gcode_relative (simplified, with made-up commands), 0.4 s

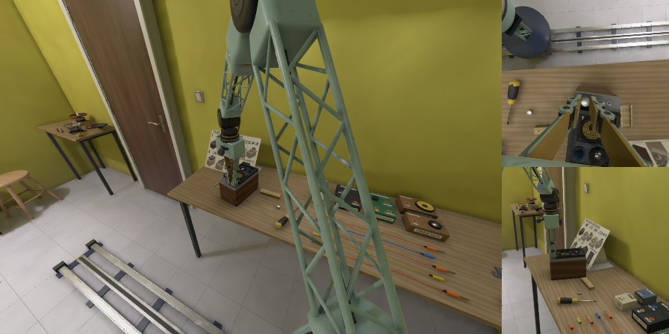R 770 -28 173, 0 0 -100, 87 49 0, 21. Base. Head -24 32. Camera 62 174 722, 77 -34 -54, -40 -92 0

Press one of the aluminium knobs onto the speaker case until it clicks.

G91 G1 X0.0 Y0.0 Z-0.5 A0.0 B0.0 C0.0 S33.6
